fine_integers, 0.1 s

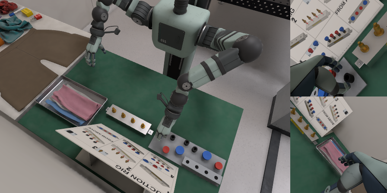R 430 -247 176, -1 0 -100, 100 1 -1, 81, tips 12 -11 103, 18 88 105, 4 90 105, -11 90 102. L 563 189 46, 1 0 -100, -100 -2 -1, 38, tips 12 -14 104, 19 -65 105, 5 -65 105, -8 -34 55. Base. Camera 832 267 802, -45 -27 -85, -51 86 -1
43019,-24699,17609,-22015,-22276,77,8060,1217,-1061,10294,1775,8809,10459,356,8969,10519,-1066,9018,10224,56301,18912,4555,-22361,21978,-76,3778,1215,-1428,10402,1947,-6462,10489,527,-6469,10500,-812,-3406,5547,0,0,0

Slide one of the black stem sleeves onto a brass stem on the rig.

43011,-24674,17617,-22015,-22277,75,8060,1223,-1070,10292,1786,8944,10381,385,8933,10487,-1059,9013,10229,56264,18825,4092,-22359,21976,-71,3421,1315,-1928,10402,1947,-6262,10489,527,-6269,10500,-814,-3392,5495,-11,-26,-2
